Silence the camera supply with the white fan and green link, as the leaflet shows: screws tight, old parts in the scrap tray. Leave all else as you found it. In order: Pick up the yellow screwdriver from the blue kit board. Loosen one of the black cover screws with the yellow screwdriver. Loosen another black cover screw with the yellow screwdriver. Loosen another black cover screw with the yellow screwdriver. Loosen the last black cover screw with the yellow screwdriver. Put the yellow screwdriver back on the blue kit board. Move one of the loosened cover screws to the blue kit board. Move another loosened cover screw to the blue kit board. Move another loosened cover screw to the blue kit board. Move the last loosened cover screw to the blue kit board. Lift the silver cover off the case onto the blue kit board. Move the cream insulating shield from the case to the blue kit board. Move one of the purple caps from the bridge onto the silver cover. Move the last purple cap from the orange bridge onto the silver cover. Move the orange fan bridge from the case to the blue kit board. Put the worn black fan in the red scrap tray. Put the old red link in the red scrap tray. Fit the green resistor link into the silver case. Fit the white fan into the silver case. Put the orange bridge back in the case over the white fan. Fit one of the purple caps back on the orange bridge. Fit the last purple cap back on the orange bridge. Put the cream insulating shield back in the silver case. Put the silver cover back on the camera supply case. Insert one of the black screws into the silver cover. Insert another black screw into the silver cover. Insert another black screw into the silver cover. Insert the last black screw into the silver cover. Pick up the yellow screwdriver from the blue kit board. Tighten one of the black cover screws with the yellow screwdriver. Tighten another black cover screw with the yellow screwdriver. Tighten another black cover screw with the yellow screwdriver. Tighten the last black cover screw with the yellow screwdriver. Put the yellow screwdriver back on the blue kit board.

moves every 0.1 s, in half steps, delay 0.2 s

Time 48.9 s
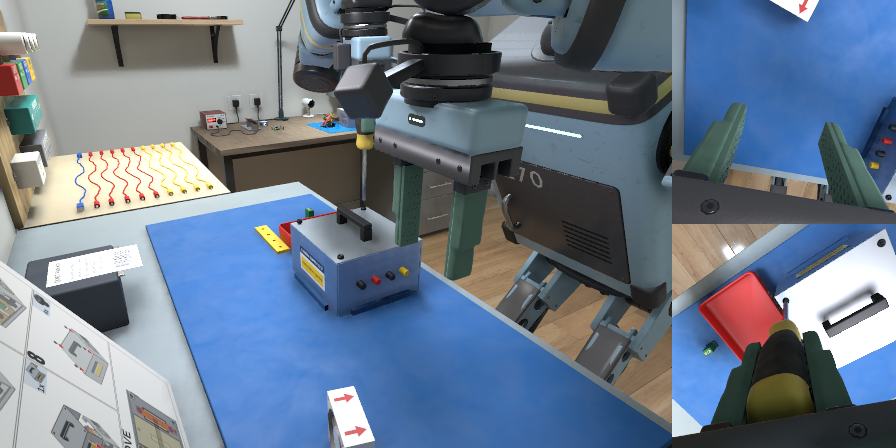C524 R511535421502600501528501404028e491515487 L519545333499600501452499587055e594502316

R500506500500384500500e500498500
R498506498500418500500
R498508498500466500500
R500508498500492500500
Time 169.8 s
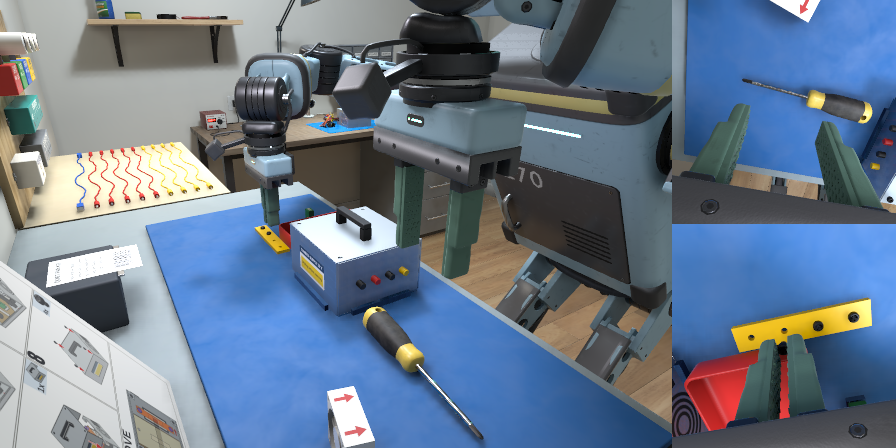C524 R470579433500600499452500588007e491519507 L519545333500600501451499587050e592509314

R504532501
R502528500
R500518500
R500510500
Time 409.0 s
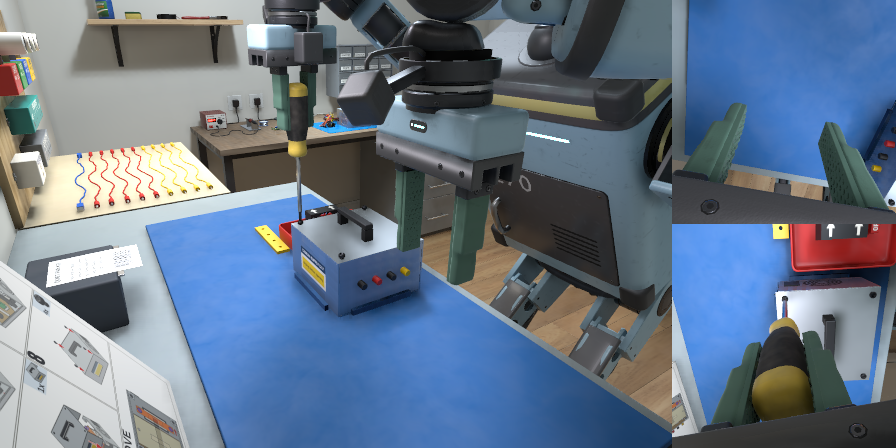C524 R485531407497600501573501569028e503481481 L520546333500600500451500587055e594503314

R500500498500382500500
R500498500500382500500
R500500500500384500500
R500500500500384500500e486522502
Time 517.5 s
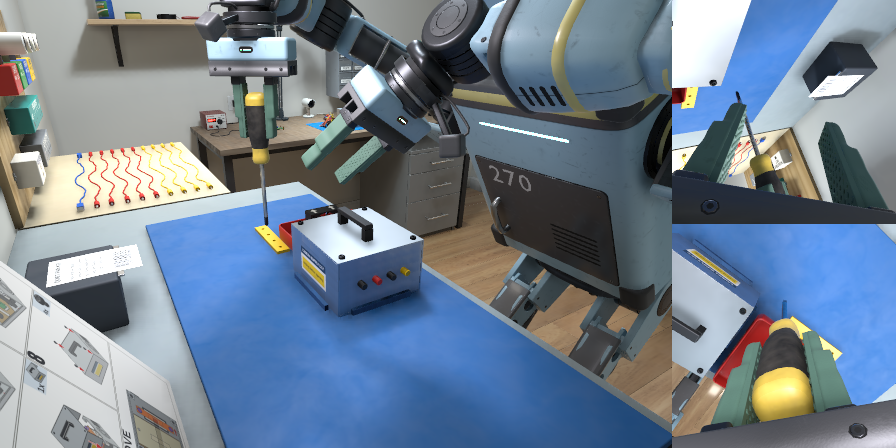C524 R471535409499600497402499519028e493495483 L494541386427567514444453432055e584506318

L474490557552468519500
L478492549546474516500
L481492539538480513500e466538519
L487494530531486509500e475526518
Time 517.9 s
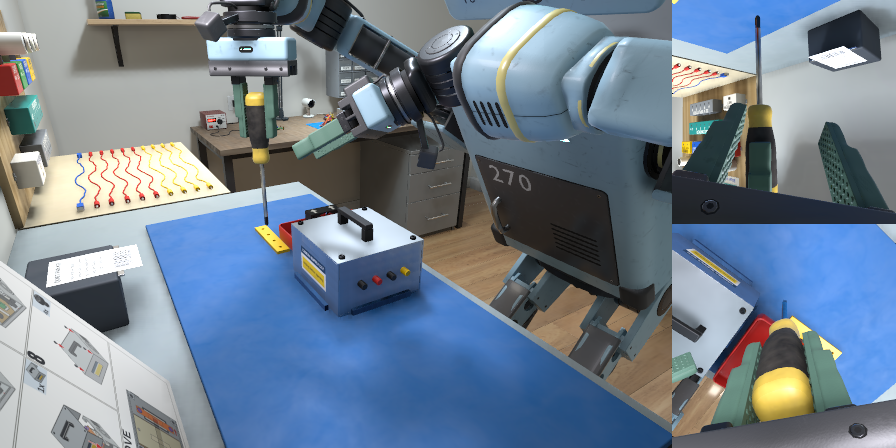C524 R471535409499600497402499519028e493494483 L488538400414549516471480406055e574515323

L490496521521492508500
L494498513512496504500
L497500506506498501500
hold
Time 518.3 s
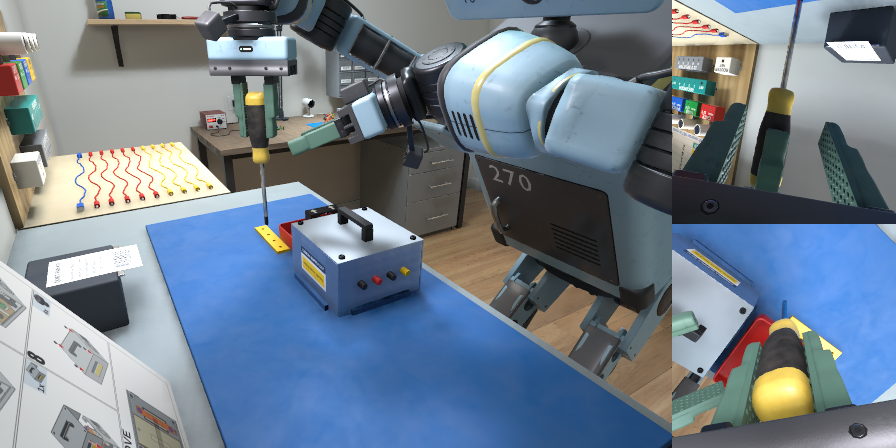C524 R471534409499600497402499519028e493494483 L485537406410540517480499402055e568522327

hold
L492502501
L481506503
L466512507
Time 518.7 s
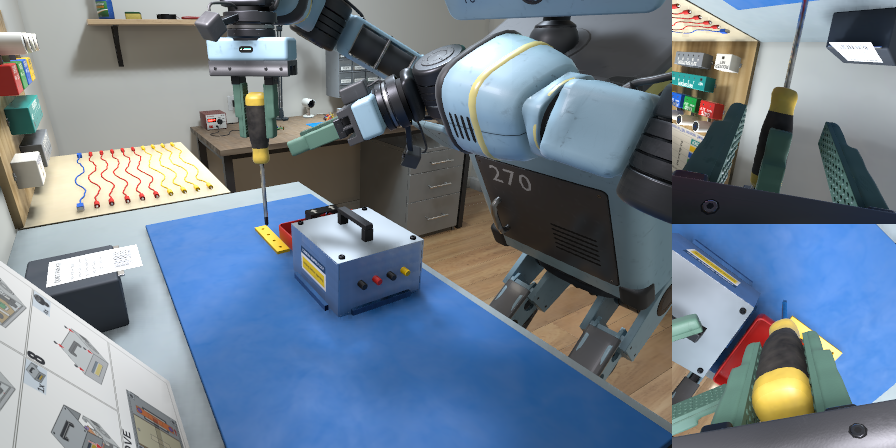C524 R471534409499600497402499519028e493494483 L485537407410539518481500402055e567523327

L454516508
L448518507
L450518508e480508523
L463512506
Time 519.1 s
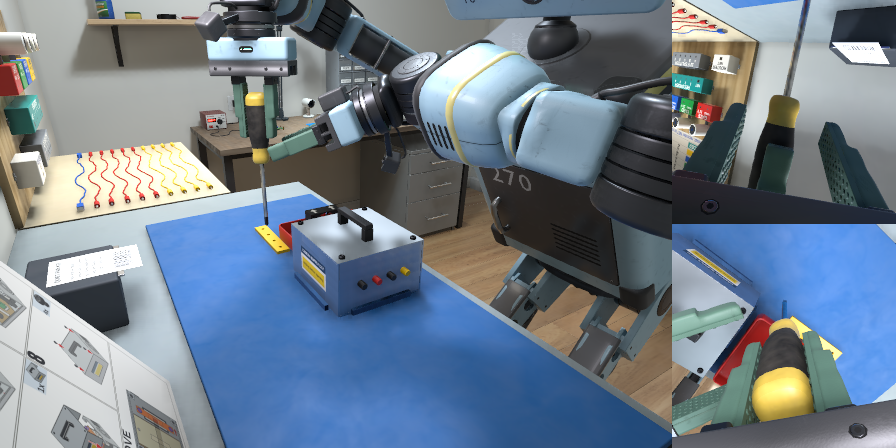C524 R471535409499600497402499519028e493494483 L476540408410539518481500402055e564525330

L477506504
L489504502
hold
hold
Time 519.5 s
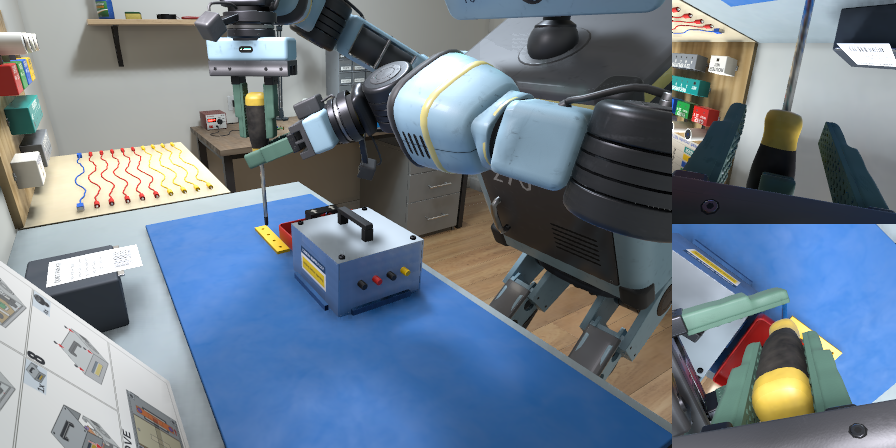C524 R471535409499600497402499519028e493494483 L469543409410539518481500402055e561526334

L502500500500500500460
L500500498500500500460
L500500498500500500460
L500500500500500500468
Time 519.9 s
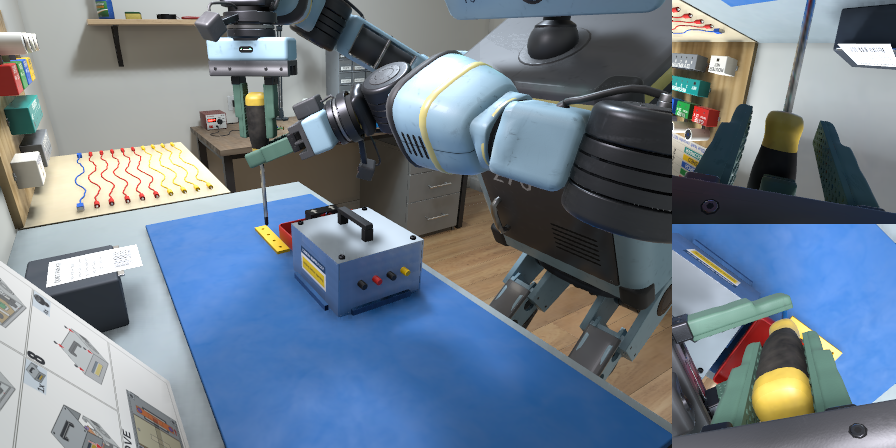C524 R471535409499600497402499519028e493494483 L469543409410539518481500402040e560526335

hold
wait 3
R500500502500500500540
R500500502500500500540
R500500500500500500540
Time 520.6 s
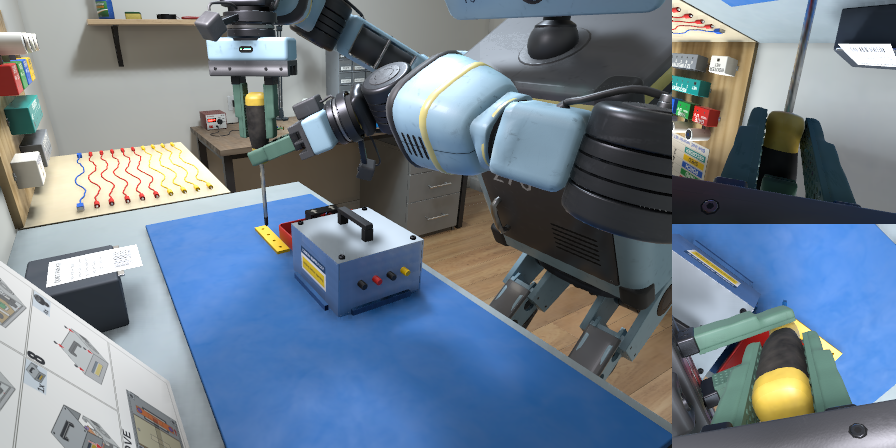C524 R471535409499600497402499519028e493494483 L469543409410539518481500402026e560526335

hold
hold
hold
R500494500
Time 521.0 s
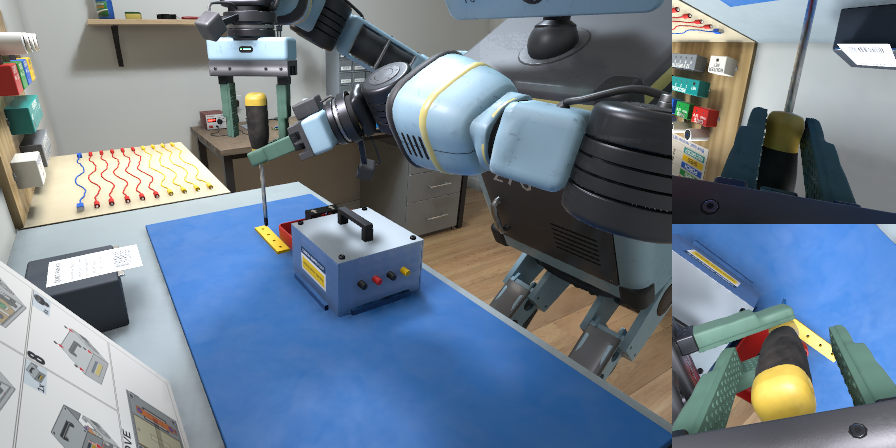C524 R471535409499600496402499519069e493494484 L469543409410539517481500402026e560526335

R500484500
R500466500
R502446500
R500432500
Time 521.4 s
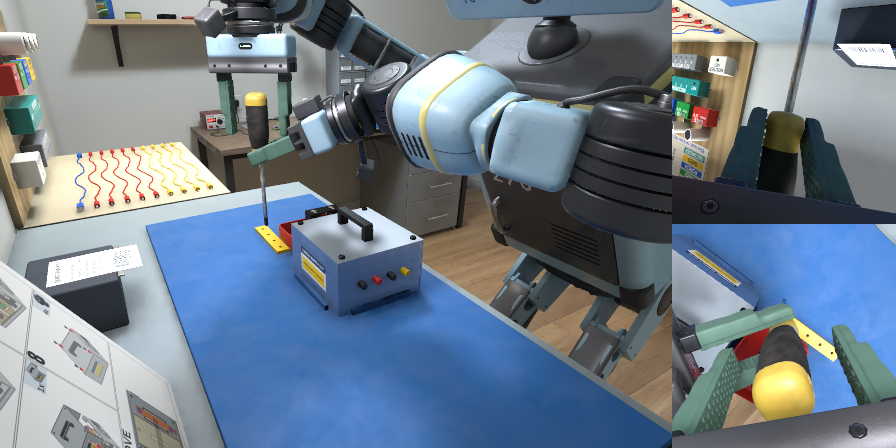C524 R471533409499600496402499519069e493494483 L469543409410539518481500402026e560526335

R500428500
R500440500 L502494498
R500460500 L503484496498500500500
R500480500 L508476489491500494500
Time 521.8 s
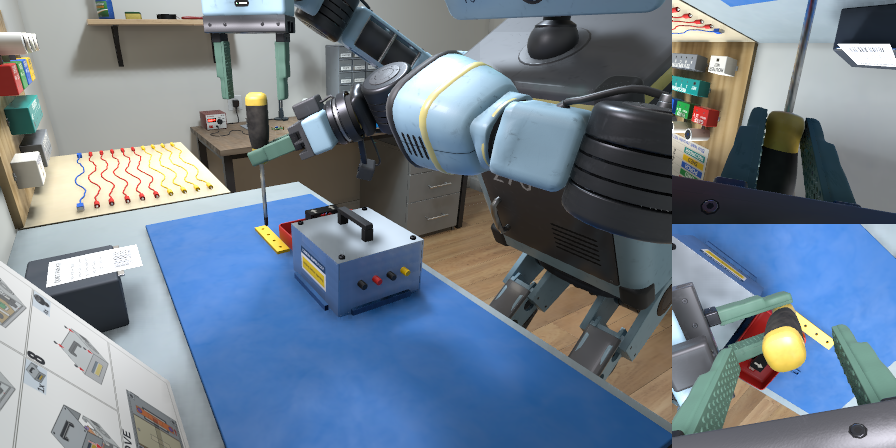C524 R471519409499600496402500519069e497489480 L469543409410539518481500402026e560526335

R500492500 L518476477484500487500
L531484463477502480500
L541496452470506473500e531440483
L546508445465508468500e533444483
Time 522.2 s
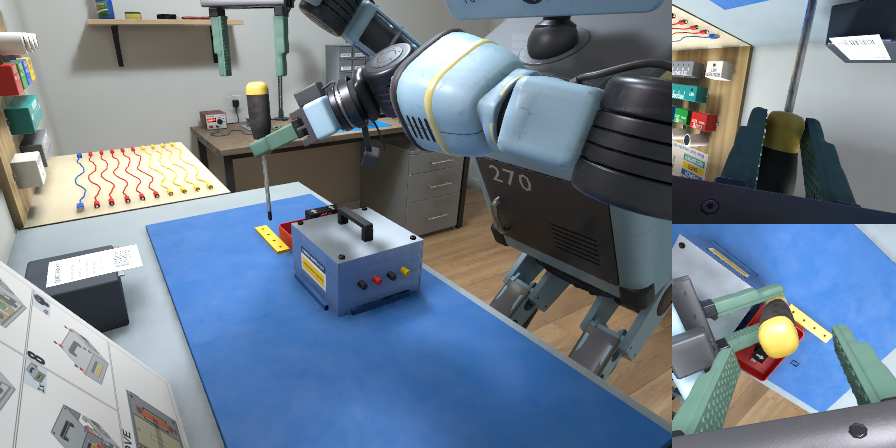C524 R471513410499600496402499519069e499487477 L471538407412545515481495402026e562521334

L549518439463510465500e531454487
Re504492501 L551524440464512463500
L551528438464512461500
L553532438466514460500
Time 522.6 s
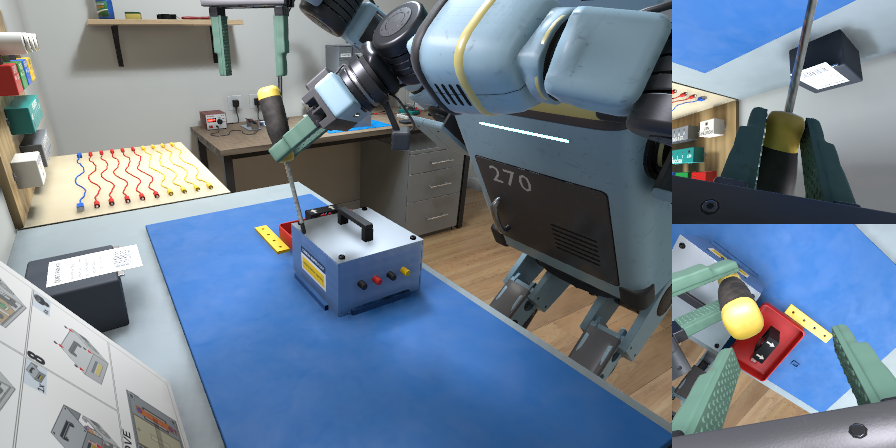C524 R471513409499600496402499519069e499487477 L481540395425566506472476407026e569509330

R500502502 L553536438470516460500
L553538440472518459500
L553540438473518457500
L553542438475520457500
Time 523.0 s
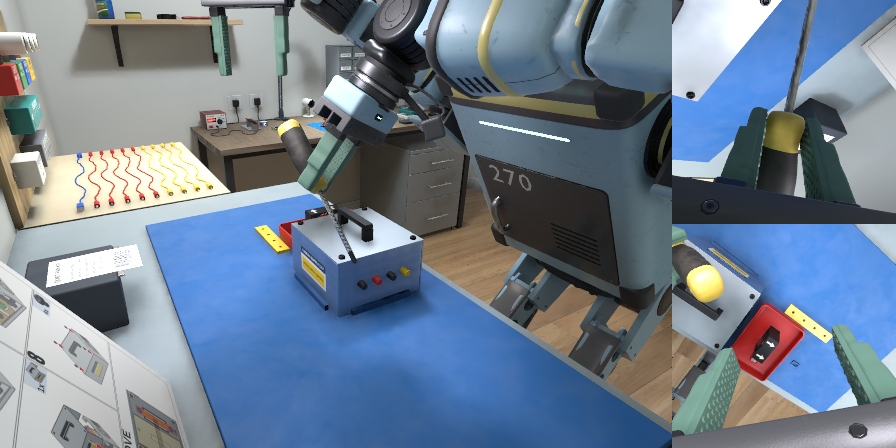C524 R471513410499600496402499519069e499486478 L493547381447585493453464419026e573505327

L553546440477522458500
L555552438479520456500
L555556440483520455500
L552558444487520455500e501516492
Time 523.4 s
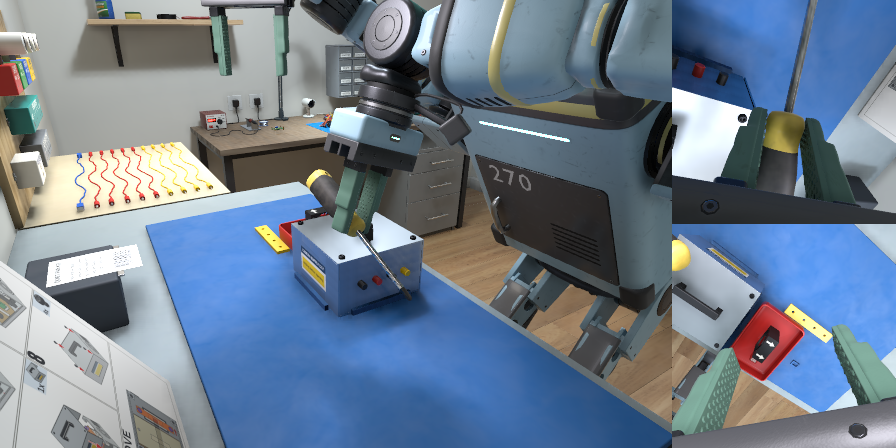C524 R471513410499600496402499519069e499486478 L505556367475595482430469435026e575506325

L547560449489518460500
L540564458492516466500
L530570468494512475500
L518568479497508483500
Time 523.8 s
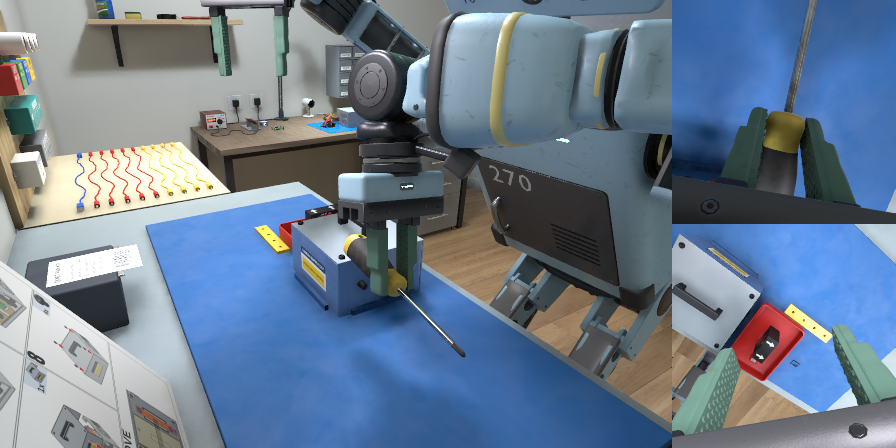C524 R471513410499600496402499519069e499487478 L516569355504596473415489449026e575510323

L508562491
L502548498
L500532500
L500518502
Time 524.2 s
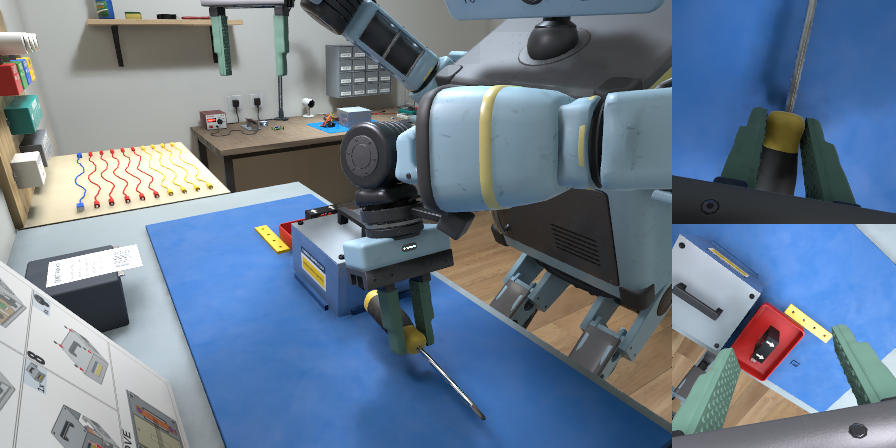C524 R471513410499600496402499519069e499487478 L520584350515594470411500455026e574518322

hold
hold
hold
L500498500500500500524
